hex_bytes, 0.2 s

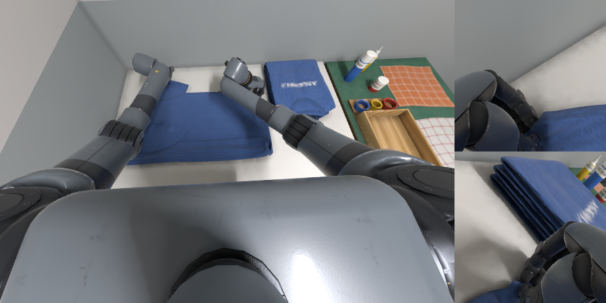R 126 614 553, 2 100 0, 92 -2 39, 1, tips 18 42 121, 25 58 123, 6 61 123, -14 58 121. L -325 613 628, 0 100 1, 26 1 -97, 3, tips 18 -40 121, 25 -58 123, 6 -61 123, -14 -58 121. Base. Head -3 69. Camera 630, 0 93 36, 100 0 0

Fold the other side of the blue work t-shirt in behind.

800800800800800800EDB7F47DE80D7FE81A80F800800800800800800800800800800800800E987FE8248087FF7EE811800800800800800800800800800800800
